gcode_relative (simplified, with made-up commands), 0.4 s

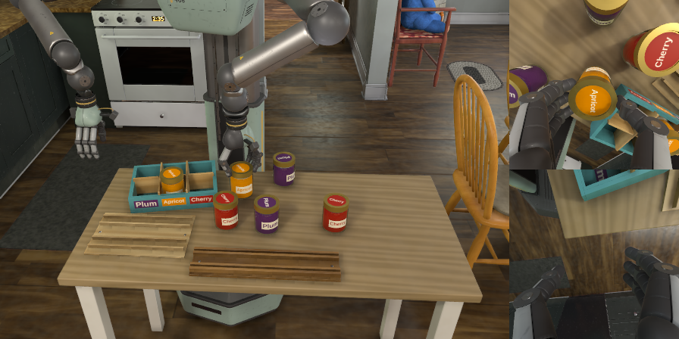R 396 -267 937, 1 0 -100, 97 25 1, 91, tips 0 -55 145, 23 54 146, 0 53 147, -23 54 147. L 348 217 926, -3 3 -100, 79 -61 -4, 64, tips 0 39 145, 23 -35 146, 0 -42 146, -23 -36 147. Base. Camera 1441 691 1703, -78 -31 -55, -36 93 -2

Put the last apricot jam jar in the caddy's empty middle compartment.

T1 G91 G1 X0.0 Y0.0 Z0.0 A0.0 B0.0 C0.0 S91.6
T2 G91 G1 X0.5 Y-0.8 Z6.6 A0.0 B0.0 C0.0 S49.6
